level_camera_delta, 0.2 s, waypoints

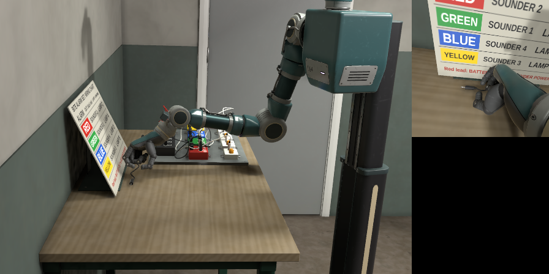R -203 567 1483, -11 88 -46, -98 -1 21, 9, tips 18 30 106, 18 64 108, 6 44 74, -10 41 66, -21 39 60. Base. Camera 591, 1 29 96, 100 -3 0

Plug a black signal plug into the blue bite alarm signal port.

R493506487501504502494t500504500i501495500m500500500r500500500l499500500 B500500500
